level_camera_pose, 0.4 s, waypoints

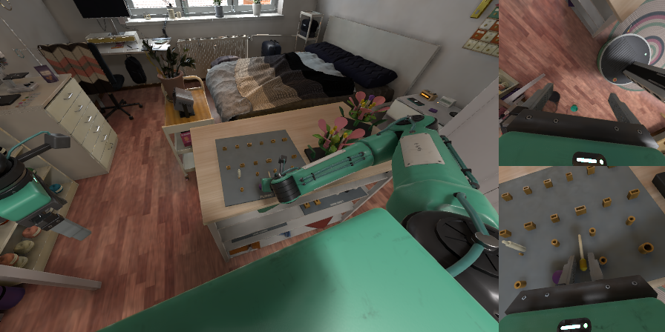R 99 583 410, -7 75 66, 99 0 10, 24. L -382 345 146, 0 100 -1, 82 0 -58, 110. Base. Camera 1448, 1 76 65, 100 -1 0
R525646352493575566599500510024 L405586287500600499582500442110 B500500500

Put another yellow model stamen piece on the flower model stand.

R525646351493575566600500510024
